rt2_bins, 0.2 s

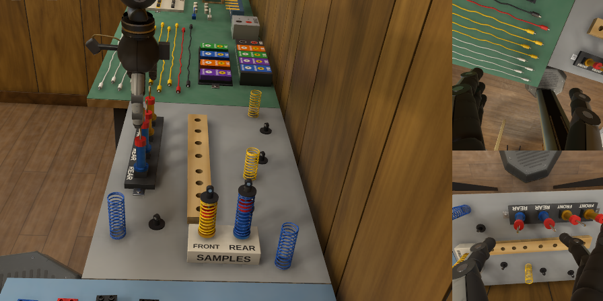R 405 -163 998, 0 4 -100, 18 98 4, 100, tips 0 -60 145, 23 102 129, 0 57 147, -23 101 131. L 445 276 1080, 0 0 -100, 0 -100 0, 126, tips 0 76 145, 23 -74 147, 0 -74 147, -23 -74 147. Base. Camera 312 -1001 1451, 27 79 -55, 96 -27 8

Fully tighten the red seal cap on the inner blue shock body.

0 131 137 130 128 128 202 81 128 131 128 128 128 128 128 123 128 128 128 128 128 128 128 128 128 128 0 128 128 128 128 128 128 128 128 128 128 128 128 128 128 128
